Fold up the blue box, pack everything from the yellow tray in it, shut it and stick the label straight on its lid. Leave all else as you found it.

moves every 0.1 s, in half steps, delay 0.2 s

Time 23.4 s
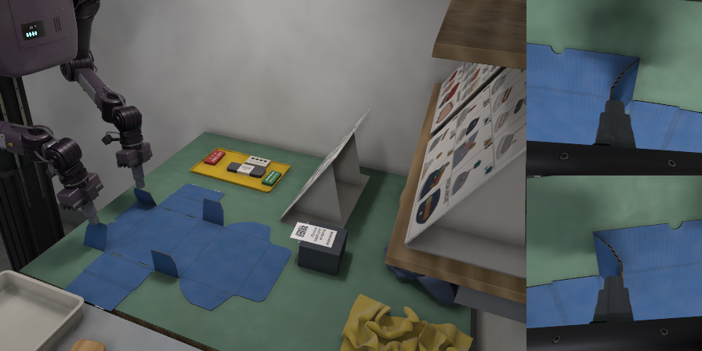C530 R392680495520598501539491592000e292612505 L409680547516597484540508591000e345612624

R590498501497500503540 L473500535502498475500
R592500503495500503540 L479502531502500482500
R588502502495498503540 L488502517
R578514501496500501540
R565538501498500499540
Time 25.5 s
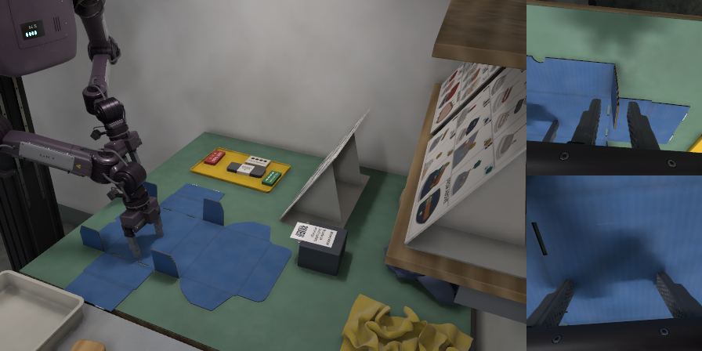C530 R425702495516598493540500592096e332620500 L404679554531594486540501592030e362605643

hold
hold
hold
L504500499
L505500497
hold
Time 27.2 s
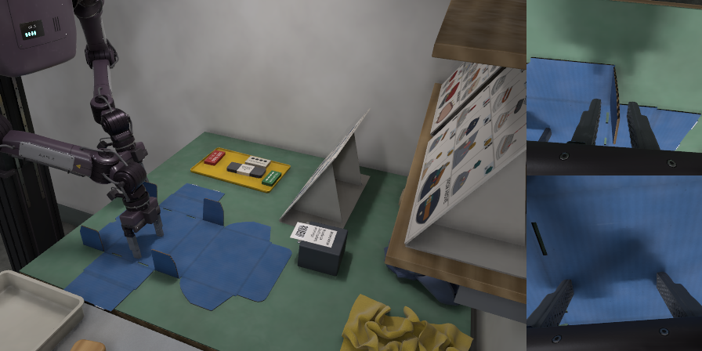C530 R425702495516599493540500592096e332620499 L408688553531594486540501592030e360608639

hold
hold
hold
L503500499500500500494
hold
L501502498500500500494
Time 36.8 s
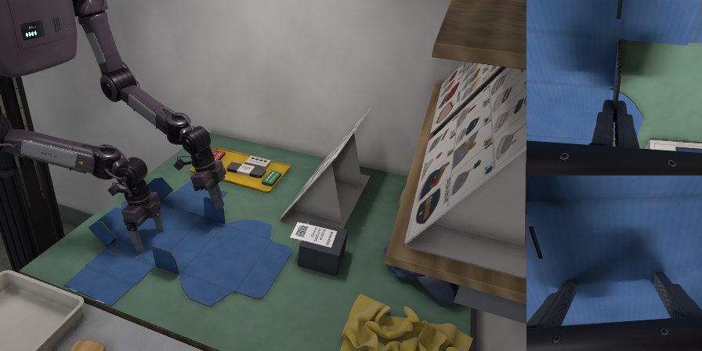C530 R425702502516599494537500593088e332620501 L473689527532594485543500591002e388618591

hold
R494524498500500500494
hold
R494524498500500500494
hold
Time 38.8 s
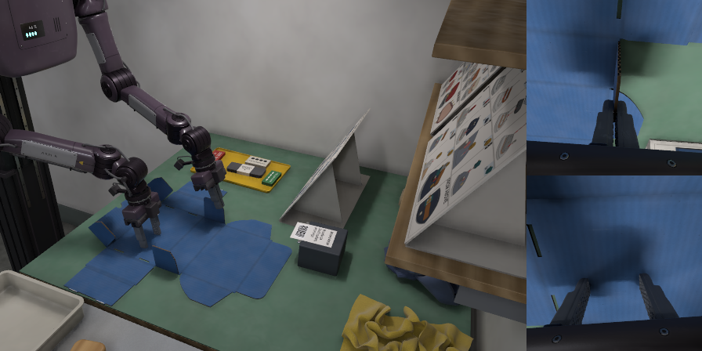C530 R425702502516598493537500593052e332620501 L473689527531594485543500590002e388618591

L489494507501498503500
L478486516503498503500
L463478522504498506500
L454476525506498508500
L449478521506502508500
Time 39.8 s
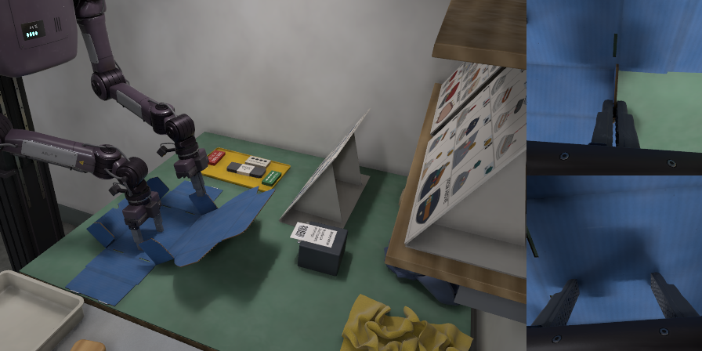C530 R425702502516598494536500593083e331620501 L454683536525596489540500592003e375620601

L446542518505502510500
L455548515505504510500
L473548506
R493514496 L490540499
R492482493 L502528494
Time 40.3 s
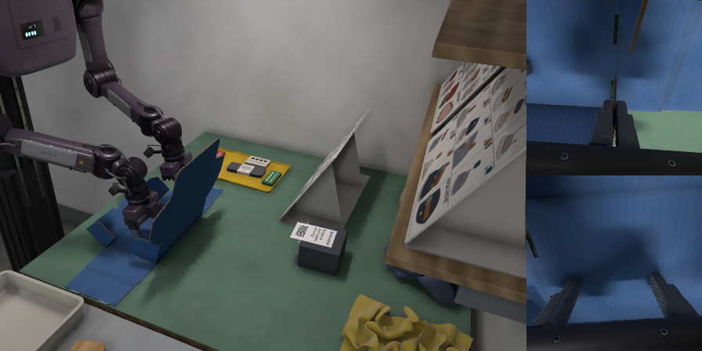C530 R425702502517598493536500593084e332620501 L444691540520598491541500591003e369620605

R491444491500500500494
R489416488496502488500
R471418486490504478500 L497508503501500503500
R449434481487504475500
R438452471487504475500
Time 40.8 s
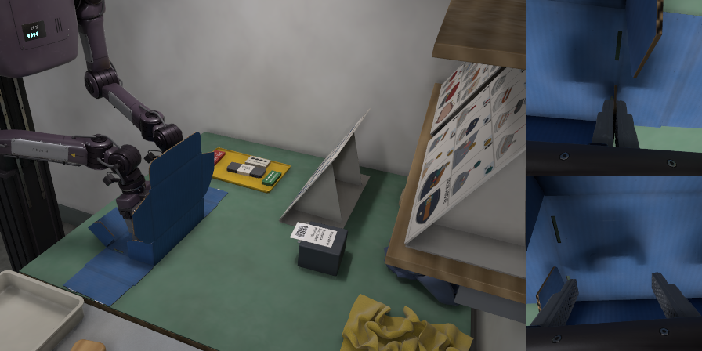C530 R420686499527596489539500592082e321621494 L445693539520598491542500591002e369620605

R437474456490504473494
R441494449490502473500
R441522468489502475494
R446538492490504478500
R468526502494502485494
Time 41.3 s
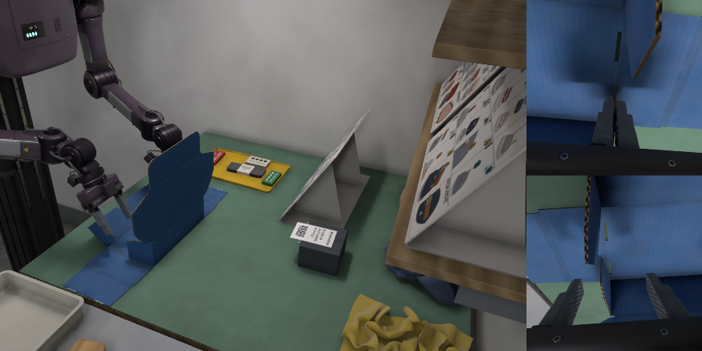C530 R404684489548585479541500591066e296614485 L445693539520598491542500591002e369620604

hold
R499500502498500499494
hold
R499500502500500500496
hold
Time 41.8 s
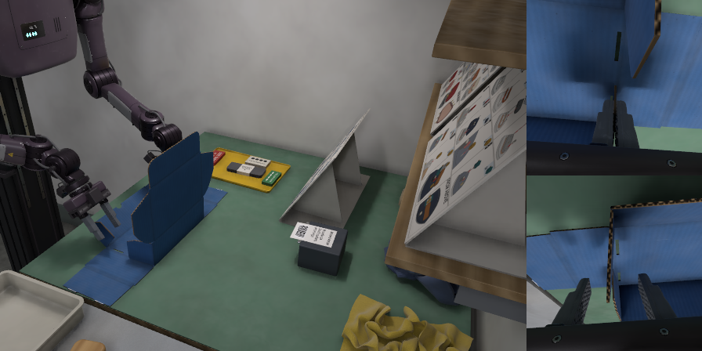C530 R401686490551583476542500591054e292613485 L444693539520598491542500591002e369620604

hold
hold
R497506501 L497506503501500503490
R487536506
R482564509499502502500
R492560506
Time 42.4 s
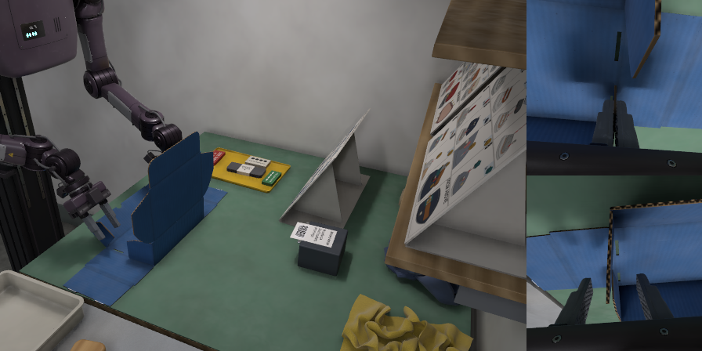C530 R401690490551583477542500591050e292613485 L444693539519598491542500591002e369620604

R509538497
R528516486
R544502481
R551502479
R552506477
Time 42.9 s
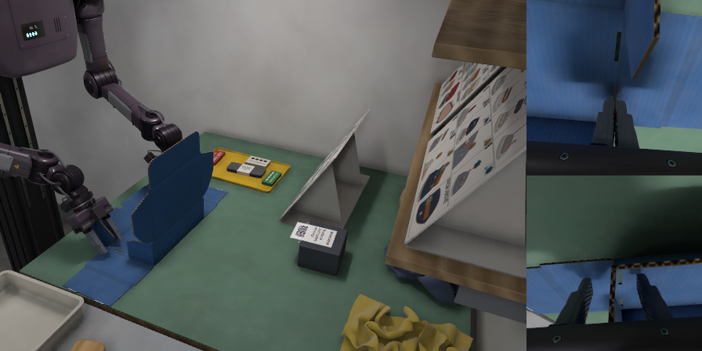C530 R404699488551583476543500590050e298616487 L444693539520598491542500591002e369620604

R551516479
R544524481500500500460e544512496
R524522491498500499460
R504514499499502497460
hold
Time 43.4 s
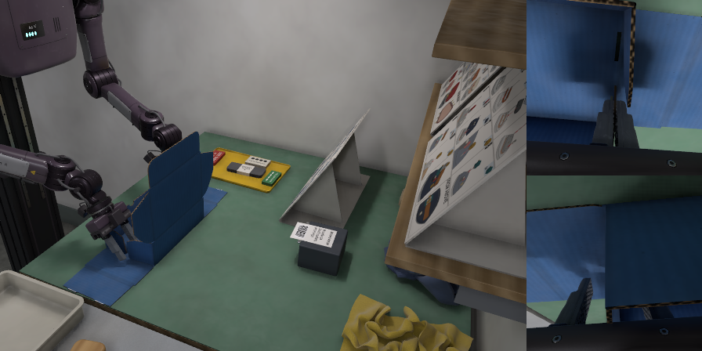C530 R417700483549584477542500591050e309619487 L444693539520598491542500591002e369620604

R497512501497500497460
R497512501497500497470
hold
hold
hold
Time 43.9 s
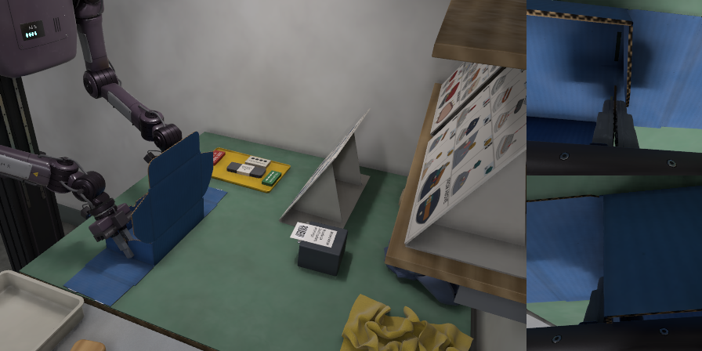C530 R418699483550584477542499591004e309619487 L444694539520598491542500591002e369620604

hold
L497504501501500503522
L497502501
L497498501
hold
L497490503
L489458509502500501500
L485424520503500499495
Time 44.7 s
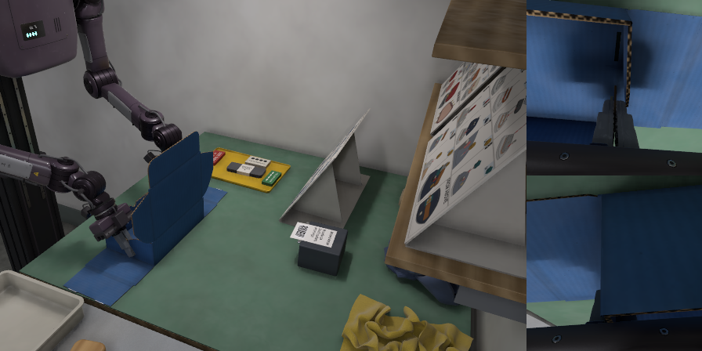C530 R418699483550584477542500591003e308619487 L444693539520598491542500591002e369620605

L499434546503500499500
L517462569503500499500
L532490582503500497500
L539510587503500497500
L542518590503500497500
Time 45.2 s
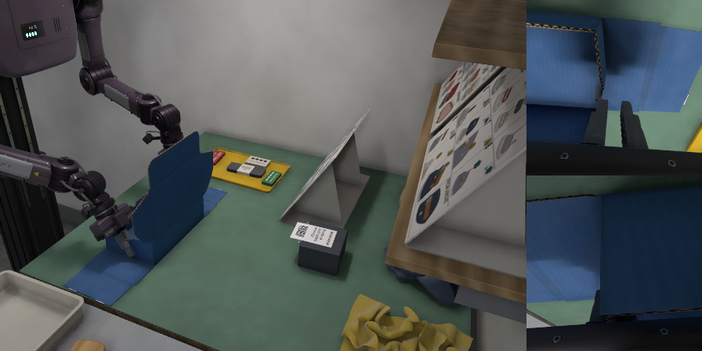C530 R418699483549584477542500591003e309619487 L445680551521597493542497591000e362619611

L541518587503500497500
L539522587503500497500
L537532580503500497500
L527554558503500497500
L516572533503500497500
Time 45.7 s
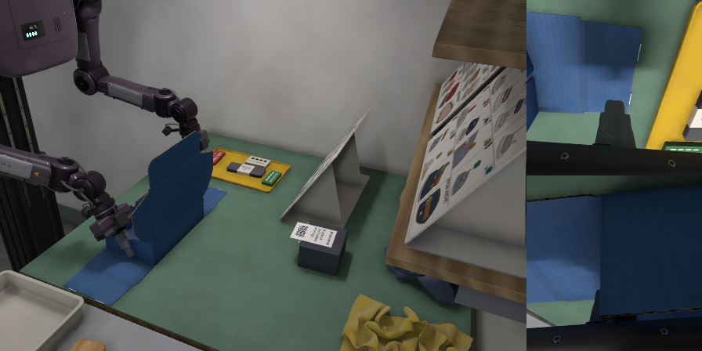C530 R418699483549584477542500591003e309619487 L456686576524597496542494591000e361619610

L506566515
L501546504503500497500
L496524501
hold
hold
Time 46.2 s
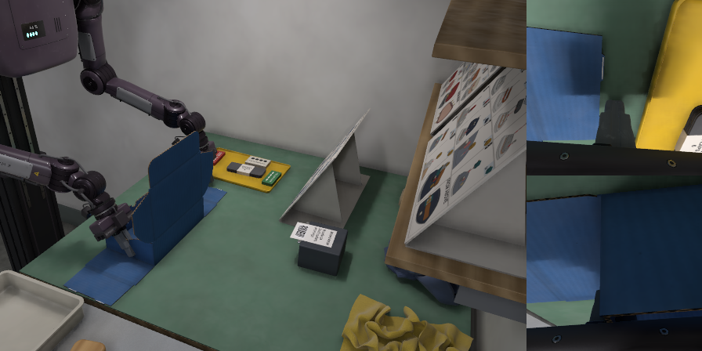C530 R418699483549584477542500591003e309619487 L460702582526597498542491590000e365619612

L499498497
hold
hold
hold
L499498497
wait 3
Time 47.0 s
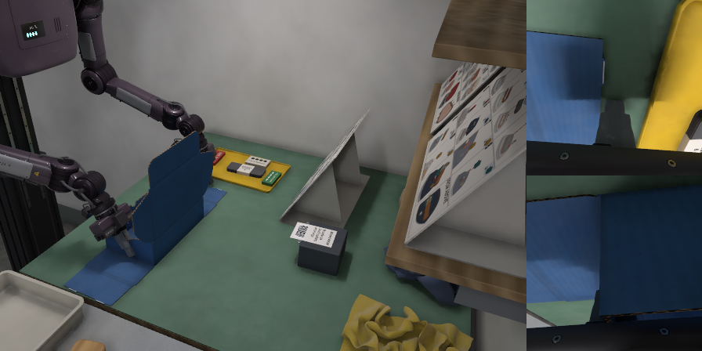C530 R418699483549584477542500591003e309619487 L459701582526597498542491590000e365619612

Le507498511
L500498500e517494531
Le526490542
Le532486544
Le534484543
Le537484542
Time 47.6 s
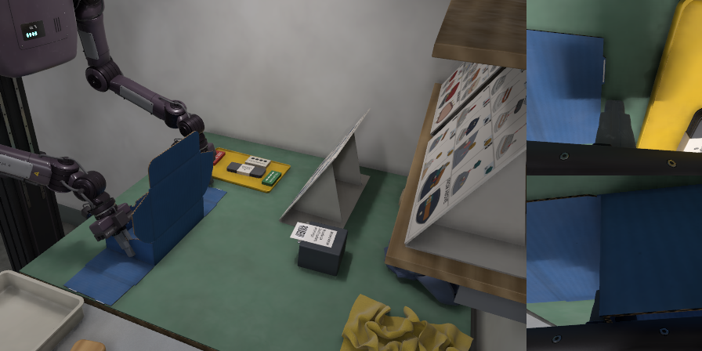C530 R418699483549584477542500591003e309619487 L460701582526597498542490590000e370617621

L499500497e533484534
L495502496497500501500e520492517
L494504492
L492502487
L491498482
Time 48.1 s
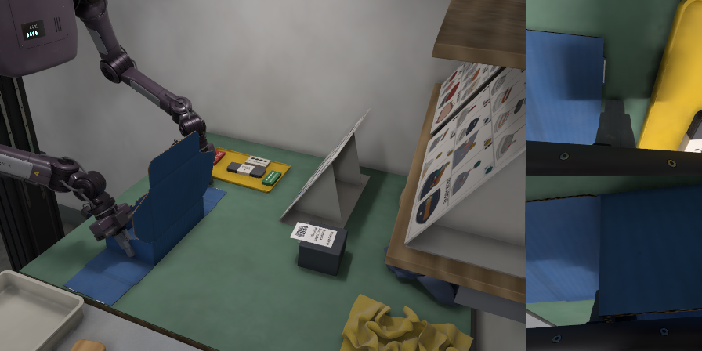C530 R418699483549584477542500591003e309619487 L459702582526597497542491590000e377614628

L494490487495500503500
L494482485487502506500
L491468482480502510500e490506486
L489456477473502512500e490508480
L483452469468500515500
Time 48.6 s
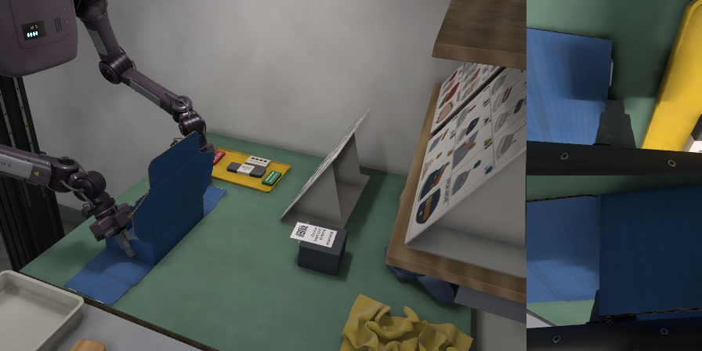C530 R418699483549584477542500591003e309619487 L459699580523597492542497591000e375615626

L480456460465500516500
L477466450465502516500
L472478444467502516500
L469494441472502514500
L471514446480500508500
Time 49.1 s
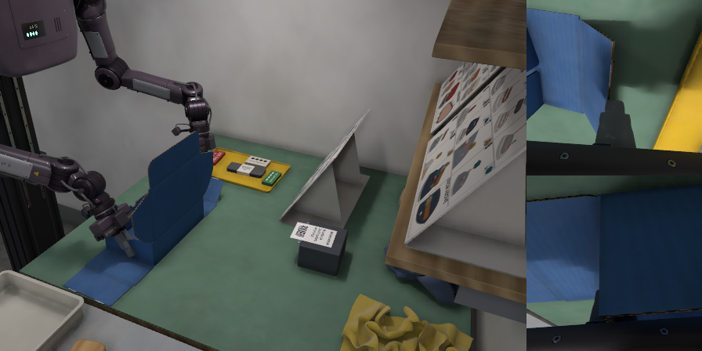C530 R418699483550584477542500591003e309618487 L454687571509592462540532586000e375618617

L485536468491500503500
L493552489
L497556497498500499500
L497548497499498497500
L496528494
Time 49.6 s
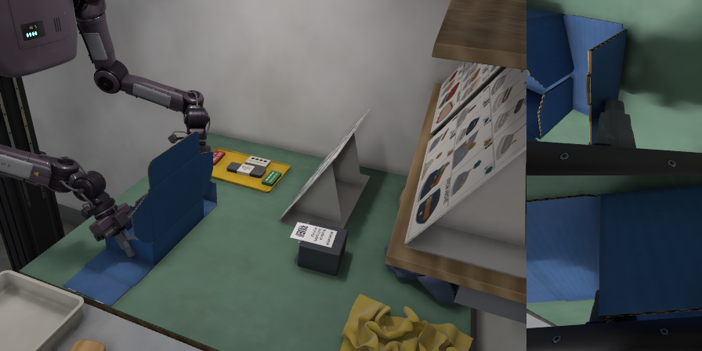C530 R418699483550584477542500591003e309619487 L451695564505589454538541583000e375618614

L494504494
L493484489
L492466487500500500514
L491448482501500498500
L487442477503502497526
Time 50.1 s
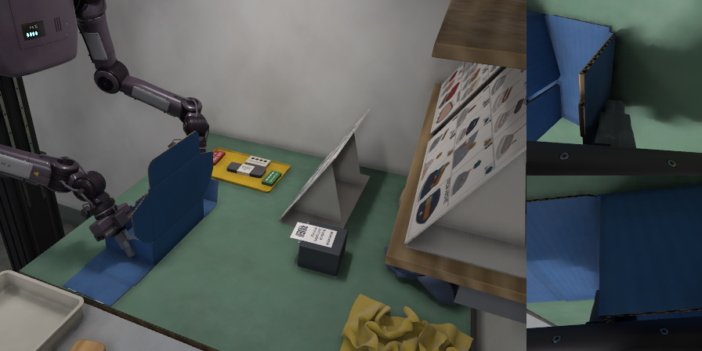C530 R418699483550583478542499591003e308618486 L451696563507589454538540583000e374619614

L482444465505502497500
L475450449505502497525
L473464441508500496500
L470480437508500496500
L472494438506500494500
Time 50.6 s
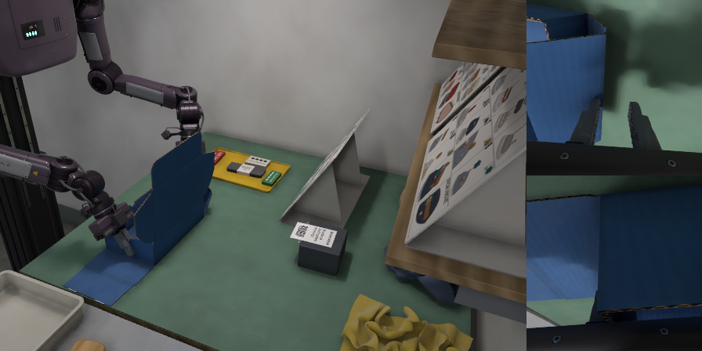C530 R418699483550583477542500591003e308618487 L446683554510591459540534585036e369619611

L474506445508498494500
L480512458510498495500
L485516468513500494505
L492526480516500490500
L497528497516500489500
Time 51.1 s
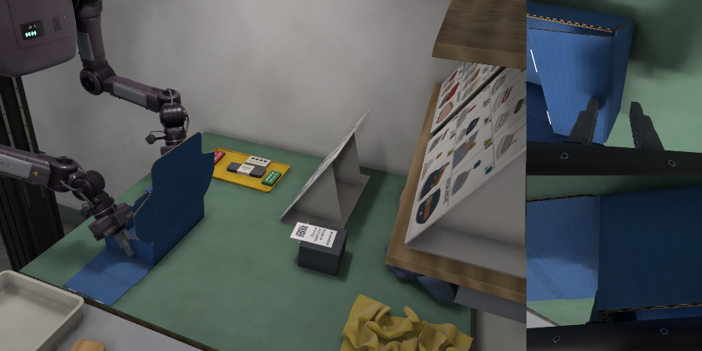C530 R418699483550583477542500591003e308618487 L440683541515593467540525588036e366619612

L499518504511500493500
L501508504
hold
hold
hold
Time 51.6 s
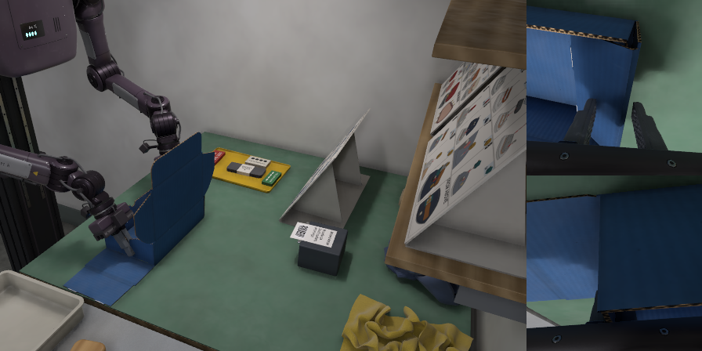C530 R418699483550583477542500591003e308618487 L440687540520594473541517590040e368618617

hold
L507516492509500491500
L514532484516500482500
L523542487513500475500
L526546498506498470500
L523536506501498477500
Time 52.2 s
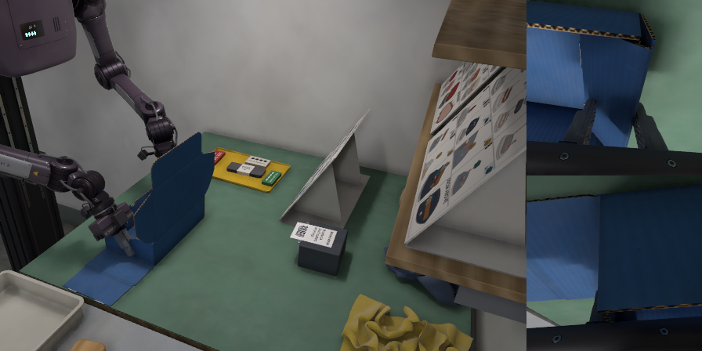C530 R418699483550583477543500591003e309619487 L442692537530593480543505590041e377617620

L516528508500500487500
L509516503
hold
hold
L502500501500500500460
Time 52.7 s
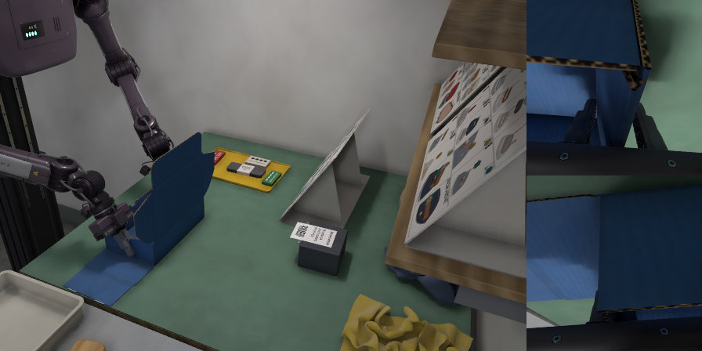C530 R418699483550583477542500591003e308618487 L446698538541589480543500590041e382616621

hold
hold
hold
hold
hold
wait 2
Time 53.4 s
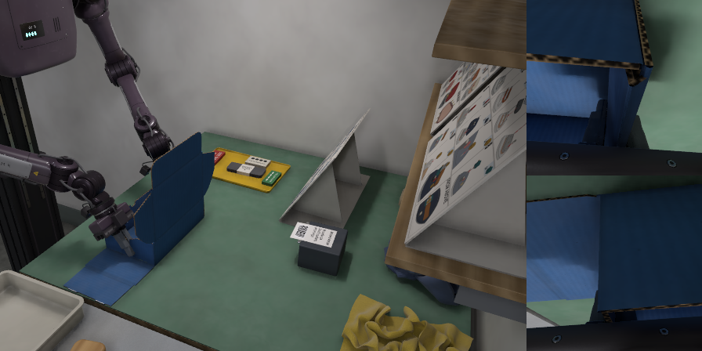C530 R418699483550583477542500591003e309619487 L446698539540589481543500590009e382615622

hold
hold
hold
L499500497498500499500
hold
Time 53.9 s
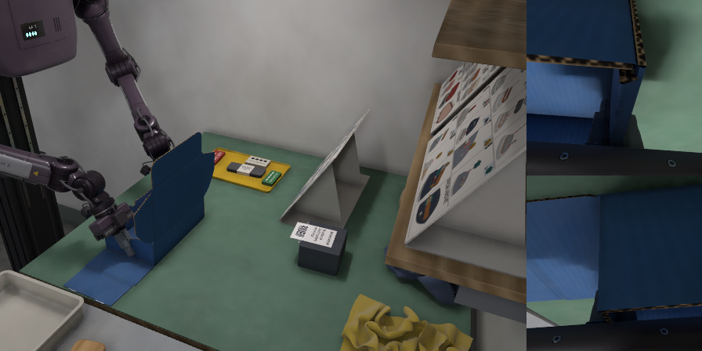C530 R418699483550583477542500591003e308618487 L446698539541589481542500591008e382615621

hold
L499510496498500499507
L499518496
L499528497
L499536497
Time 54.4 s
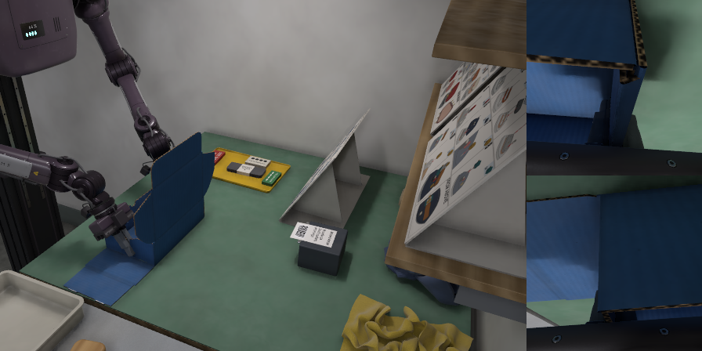C530 R418699483550583477542500591003e309618487 L446699539541589481542500591009e382616621

L499536497499502502507
L499536497
L499534497498500499507
hold
L499532497
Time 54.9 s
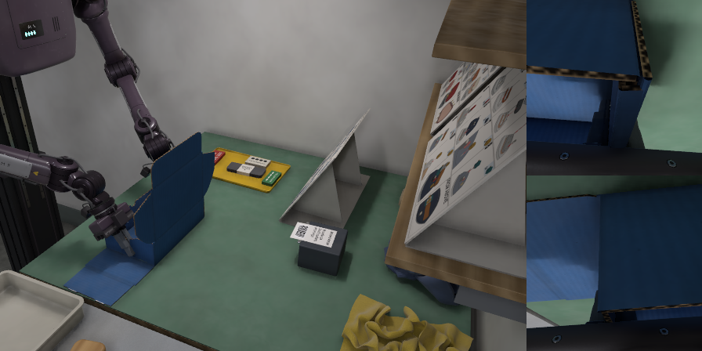C530 R418699483550583477542500591003e309619487 L446700539540590481542500591010e382616620

hold
hold
hold
R496512499 L499522497499502497490
R497510501 L500514500
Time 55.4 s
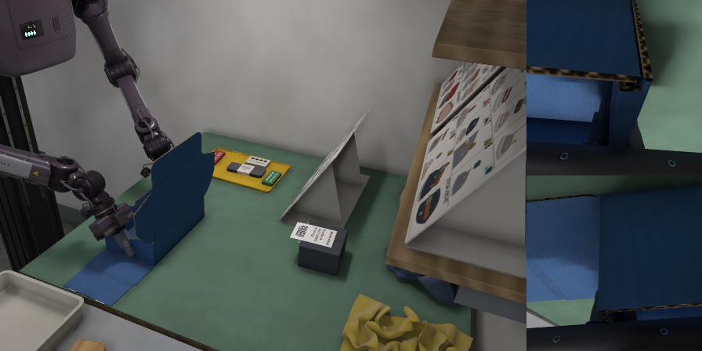C530 R418699483550583477542500591003e309619487 L446700539540590481542500591010e382616620

R505508516 L508512515
R511508531498500499519 L514512528
R510506528 L512512527
R503502516 L505512516499500497500
R499500508
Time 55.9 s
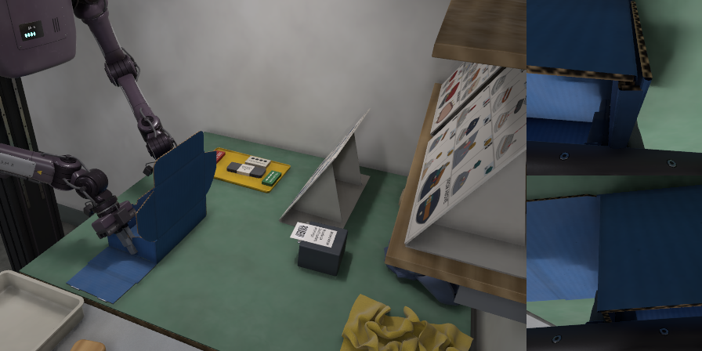C530 R419699486550583477542500591003e310619488 L448700542540590481543500590009e382615622

R498498506
R497496503
R497486501
R491452501501500504500
R484418499503502511500
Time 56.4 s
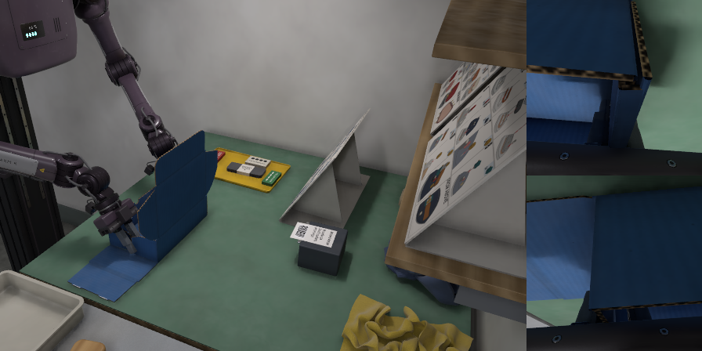C530 R419697487550583476542500591022e310619488 L448700542540590481543501590009e382615623

R475414479502502513500
R466430457501500515478
R459468432501500515500
R457502414504500514500
R457516408504500514500
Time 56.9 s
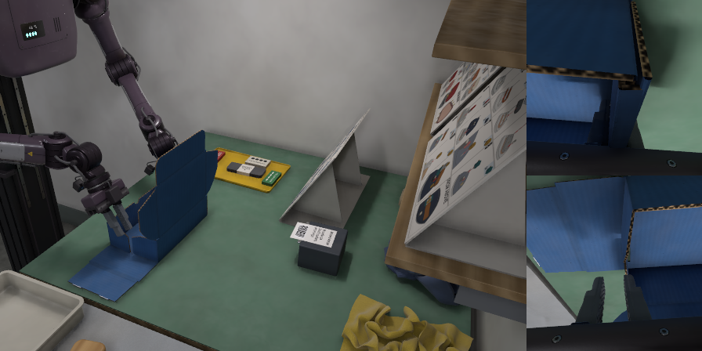C530 R412680479540589478543504590022e302617484 L448700542540590481542501591009e382615622

R455520407501502515500
R455524407501502515500
R457530414504500514500
R469552435502500513500
R480574460502500513500
